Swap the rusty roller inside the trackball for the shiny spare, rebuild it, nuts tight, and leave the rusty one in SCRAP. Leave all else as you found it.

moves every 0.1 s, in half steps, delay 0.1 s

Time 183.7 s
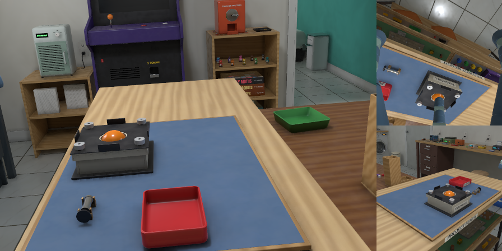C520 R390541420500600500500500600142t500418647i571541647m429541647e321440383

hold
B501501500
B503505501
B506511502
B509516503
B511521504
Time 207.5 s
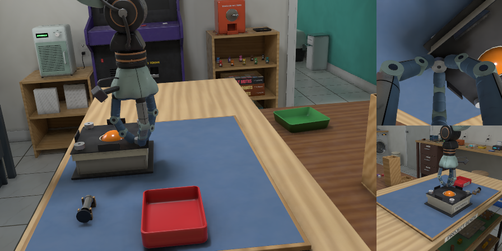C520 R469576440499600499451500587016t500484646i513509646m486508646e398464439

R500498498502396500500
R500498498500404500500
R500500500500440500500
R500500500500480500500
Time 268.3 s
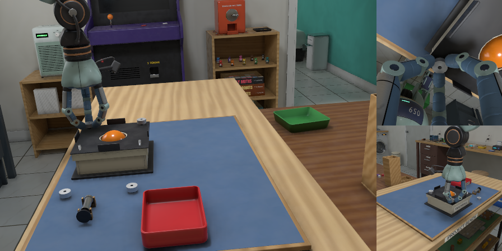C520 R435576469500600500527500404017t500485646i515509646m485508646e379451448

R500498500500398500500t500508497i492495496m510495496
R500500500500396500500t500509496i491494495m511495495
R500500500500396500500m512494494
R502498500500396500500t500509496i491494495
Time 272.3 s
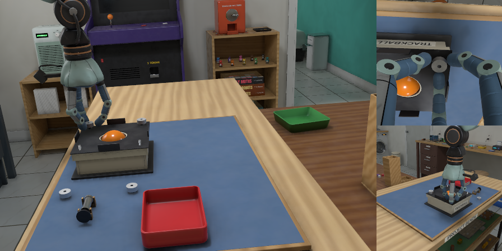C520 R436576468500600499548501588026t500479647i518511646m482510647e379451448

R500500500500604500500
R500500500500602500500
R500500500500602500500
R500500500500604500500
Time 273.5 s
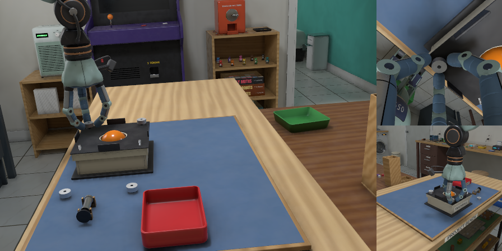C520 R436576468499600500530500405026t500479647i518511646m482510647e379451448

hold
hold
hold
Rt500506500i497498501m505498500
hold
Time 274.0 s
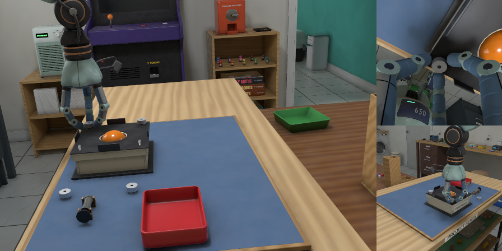C520 R436576468499600500513500401025t500479647i518511646m482510647e379451448

Rt500506500i496497500m505498500
Rt500501499i495497499m501499499
Rt500503498i497498498m503498498
Rt500507497i493496497m507496497
Rt500509497i492495496m509495496
Rt500508497i492495496m509495496
R500500498500478500500
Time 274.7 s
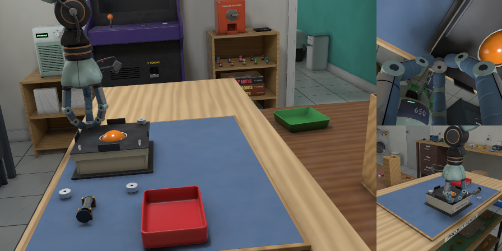C520 R436576469499600500513500401017t500484647i514508647m486509647e379451448

R500500498500436500500
R500500498500406500500i491495496
R500500498500396500500t500509496i490495495m510494495
R500500498500396500500t500510495i489494494m511493494
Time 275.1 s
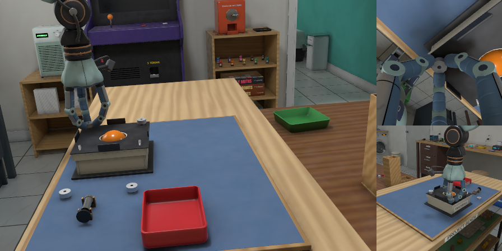C520 R435576469499600500552500414016t500484647i514508647m486508647e379451448

R500500498500394500500m512493494
R500500498500394500500
R500500498500396500500
R502500500502396500500
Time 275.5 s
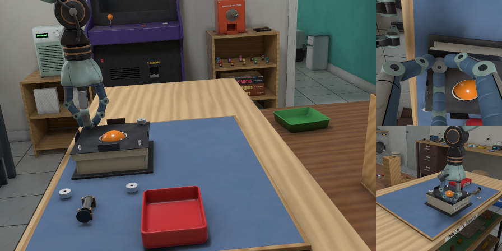C520 R435576468499600500597501476016t500485647i514508647m486508647e379451448

R502500500502396500500
R502500498500396500500
R502500500500396500500
R502500500500396500500
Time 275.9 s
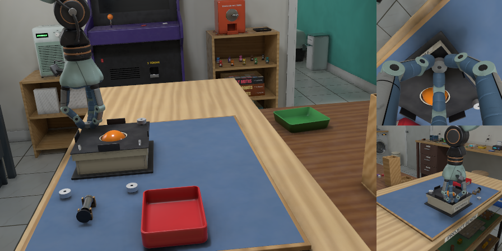C520 R435576468499600500585501552016t500485647i514508647m486508647e379451448

R502500500500396498500
R502500500500396498500
R502500500500396500500
R502500500500394500500
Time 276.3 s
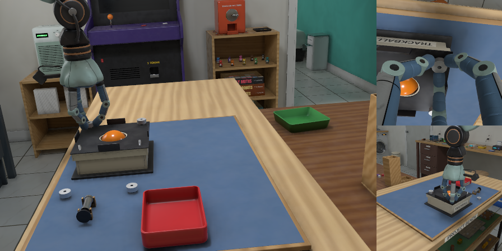C520 R435576468500600500524500597016t500485647i514508646m486508647e379451448

R500500500502396500500
R500500502502396500500
R500500502500398500500
R500500502500398500500
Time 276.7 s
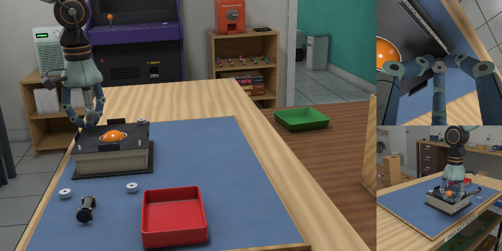C520 R435576468499600500448499585016t500485647i514508646m486508647e379451448

R500500500500396500500
R500500500500396498500
R500500500500398498500
R500498500500420500500
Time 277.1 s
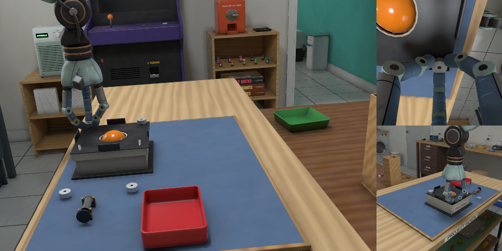C520 R436576468500600500403500524016t500485647i514508646m486508647e379451448

R500496500500462500500
R500492500500490500500
R500492500
R500494500
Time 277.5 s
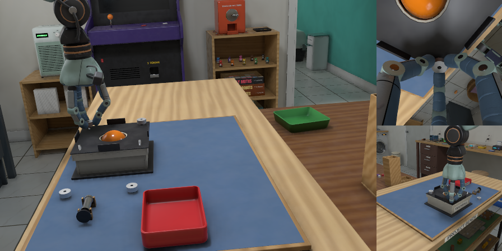C520 R436575468500600500401500487016t500485647i514508646m486508647e378451448

hold
hold
hold
R502482502500512500500
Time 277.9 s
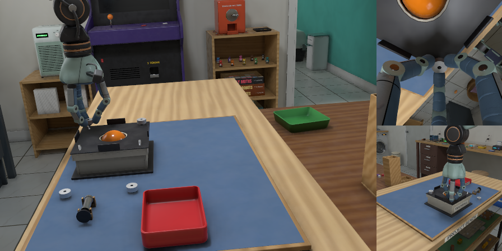C520 R436574468500600500401500487016t500485647i514508646m486508647e378450448

R507466507500524500500
R516468516500536500500i489495495
R525478523500546500500
R530486528500550500500
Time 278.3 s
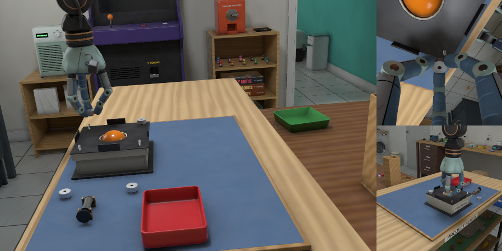C520 R438568471500600500400500508016t500485647i514508646m486508647e376449448

R532492532500550500500
R534498532500552500500
R539500535500558500500
R550500546502574500500
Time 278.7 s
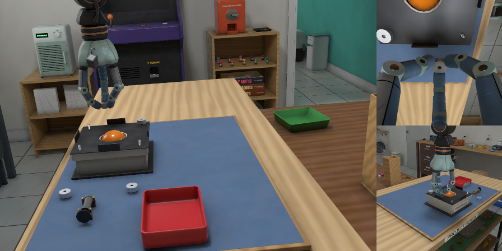C520 R445567477500600499411500546016t500485646i514508647m486508647e380452451

R559500555502588500500
R564500558500596500500
R564500562500600500500
R566502562500602500500
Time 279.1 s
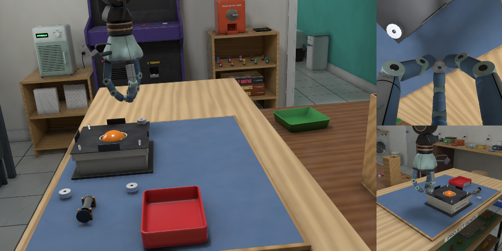C520 R458567489499600500459500591016t500485646i514508647m486508647e389460457

R566506560500602500500
R559524555500602500500
R550544548502602500500
R532562530502596498500
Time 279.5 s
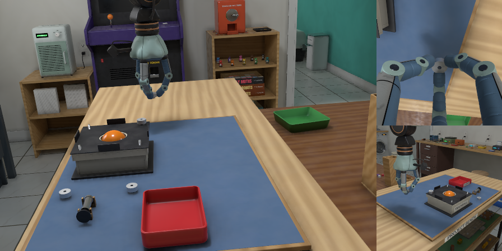C520 R472571502499600499535501594016t500485646i514508647m486508647e400473465

R516572514500590498500m513492493
R505568505500578500500
R500558502500560500500
R500544498500534498500
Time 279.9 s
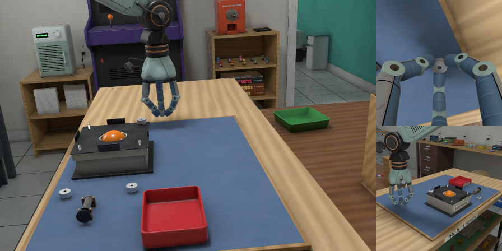C520 R476585505499600500584501555016t500485646i514508647m486508647e406484469

R500532498
R500516500
R500504500
Rt499509497i489495495
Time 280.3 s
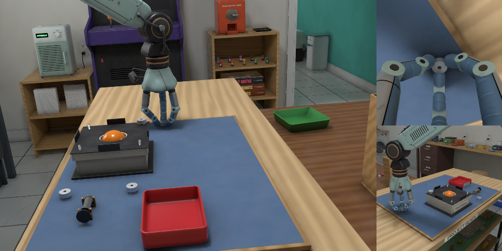C520 R476591505500600500588500547016t500485646i514508647m486508647e408487470

hold
Rt500507497i492496496m510494495
Rt500502499i497499499m503498499
Rt500499499i501500500m499501500
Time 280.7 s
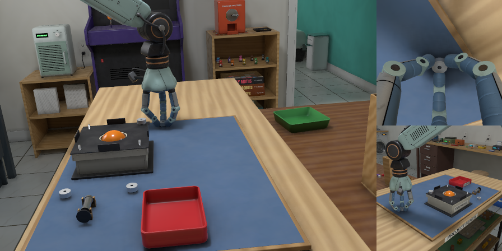C520 R476591505500600500588500547016t500485647i514509647m486508647e408487470

Rt500497499i503501500m497502500
Rt500495499i504502499m496502499
Rt500493500i506503500m495503500
Rt500495500i504502500m496502500
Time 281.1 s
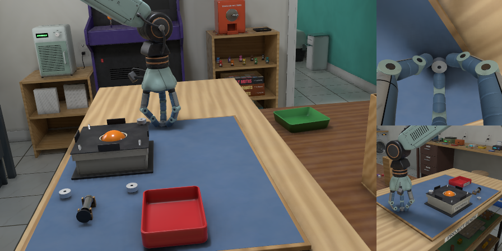C520 R476591505500600500588500547024t500480646i517510646m482510647e408487470

Rm498501500
hold
hold
R500480500500506502500
R500458500500518502500
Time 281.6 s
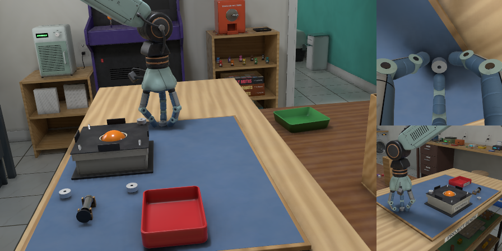C520 R475590505499600500589501546031t500477646i520512647m480512647e408487470

R500446500500548500500
R500446500500580500500
R499444496500596500500
R497446490500600500500
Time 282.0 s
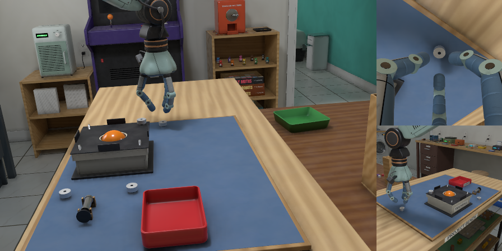C520 R476579505499600500600501504031t500476646i520512647m480512647e405482469

R493450479498600502500
R492460469498598502500
R491472457500598500500
R488480449500600500500
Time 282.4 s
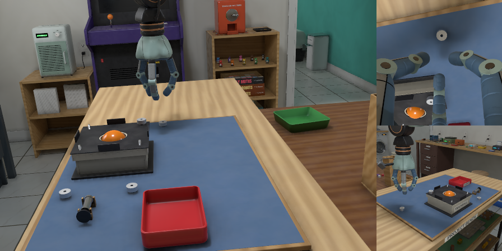C520 R474569500499600500575500434031t500476646i520512647m480512647e402475465

R485490447500600502500
R487498445498598502500
R488500449498592502500
R488500453498586500500
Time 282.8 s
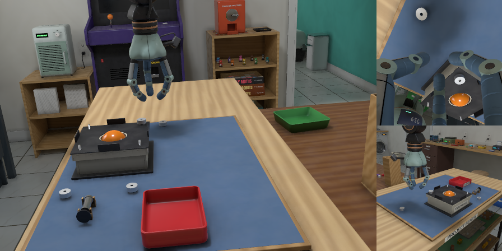C520 R471567488499600500511500401031t500476646i520512647m480512647e398469459

R489500459498576500500
R489500463500566500500
R492502467500560500500
R492504469498558500500
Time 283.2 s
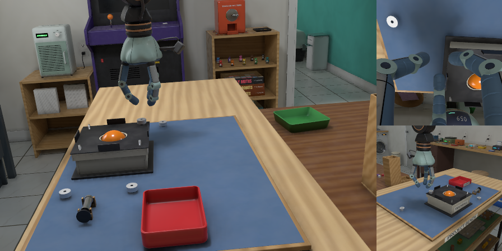C520 R469567479500600501456500410031t500476646i520512647m480512647e396465455

R492506469498558500500
R492508471500558500500
R495514474500556502500
R496520482500548502500
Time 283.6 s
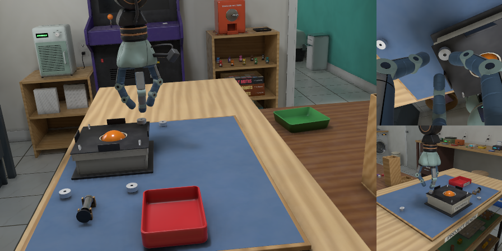C520 R467569472500600500422500438031t500476646i520512647m480512647e394463452

R497514492500528500500
R500504498498510500500
hold
R500500500500500500500
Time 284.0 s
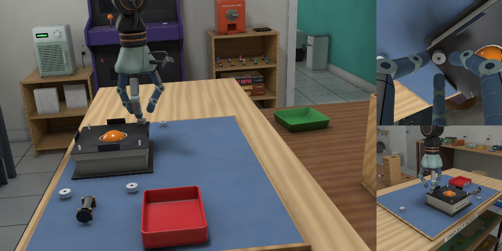C520 R466571471499600500412499453031t500476646i520512647m480512647e395463451

hold
R500502500
R500512500
R500522500
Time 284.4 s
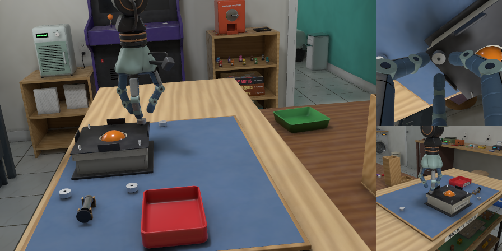C520 R466571471499600500412499453031t500476646i520512647m480512647e395463451

R500526502
R500522500
R498512500
R500504500
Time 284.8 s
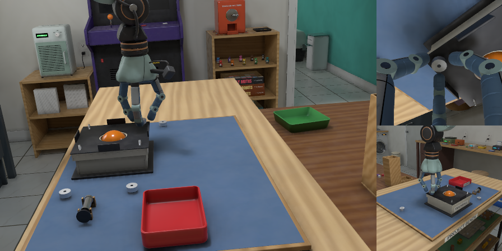C520 R466576471499600500412499453031t500476646i520512647m480512647e397465452

hold
R500500500
Rt500504500i496498500m505497500
hold
Rt500504500i496497500m505497500
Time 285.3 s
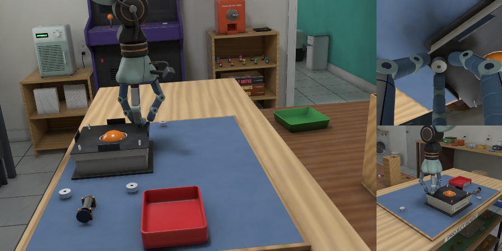C520 R466576471499600500412499453027t500478646i519511647m482511647e397465452

Rt500504500i496497500m505497500
Rt500504500i496497500m505497500
Rt500504501i495498500m501499500
Rt500502499i496498498m505497497
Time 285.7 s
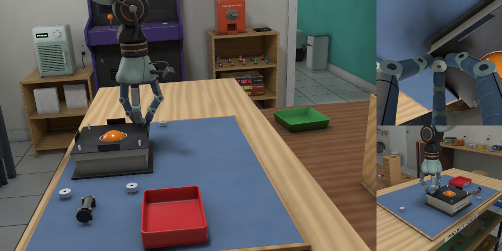C520 R466576471499600500412499453018t500483647i515508647m486508648e397465452

Rt500507496i490495494m511494494
Rt500511494i486491491m516491491
Rt500510495
R500500500500492500500i487492493m514491492
R500500500500452498500
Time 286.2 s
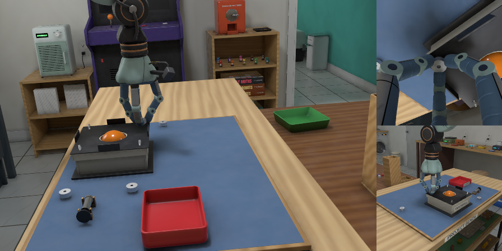C520 R466577471499600500412499453015t500484646i514508646m487508647e397465452

R500498500502412498500
R500498500502394500500
R502500500500390500500t500512494i485490491m516491490
R500500502500390498500
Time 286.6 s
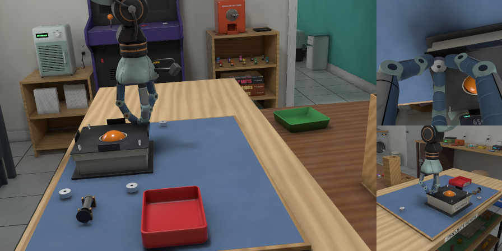C520 R466576471499600501450500414015t500484646i513508646m487507647e397465451

R500498502500388498500i486490491
R500498500500388500500
R500500502500390500500
R500500502502390500500
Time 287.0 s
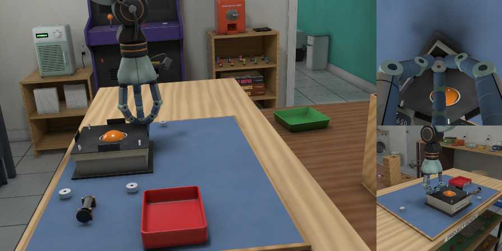C520 R466576471499600500531500405015t500484646i513508646m487508646e397465452

R498498500502390500500
R498500500500390500500
R498500500500390500500
R498498500500390500500
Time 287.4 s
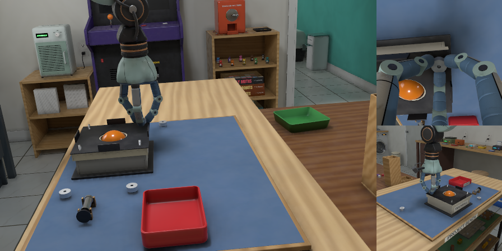C520 R466577471499600500591501459015t500484646i513508646m487508646e397465452

R498500500502390500500
R498500500502390500500
R498500500500390500500i486489491m515489491
R498500500500390498500
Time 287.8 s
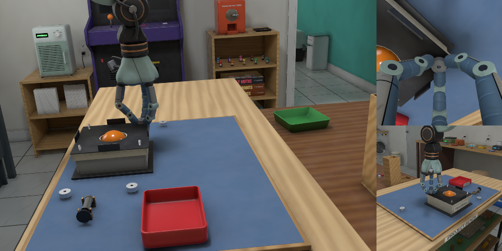C520 R467577471499600501592500540015t500484646i513508646m487508646e397465451

R498500500500390500500
R498500498500390500500
R498500498500390500500
R498500498500390500500
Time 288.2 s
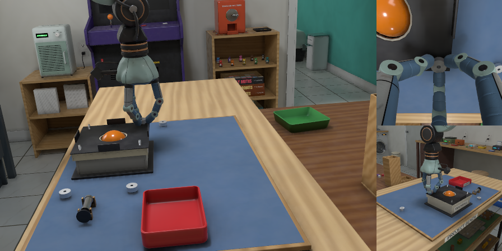C520 R466576471499600500532500595015t500484646i513508646m487508646e397465452

R500500498500390500500
R500500498500390500500
R500500498502390498500
R500500498502390498500
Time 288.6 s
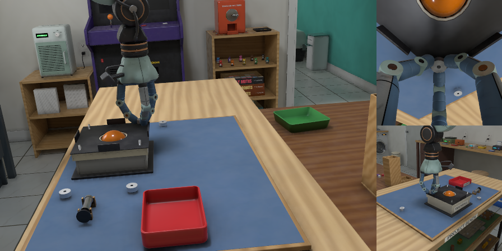C520 R466576471499600500451499587015t500484646i513508646m487508646e397466452

R500500498500390500500
R500500500500390500500
R502500500500398498500
R502500500500436498500
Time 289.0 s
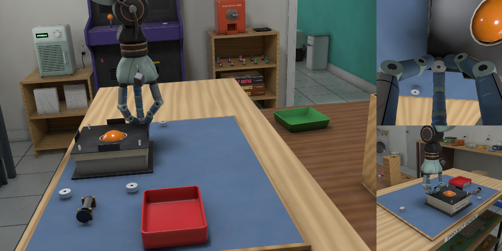C520 R466576471499600500403499523015t500484646i513508646m487507646e397465452

R502500500500476500500i487488491
hold
hold
R502500500500504500500t500509496i490491494m512492494
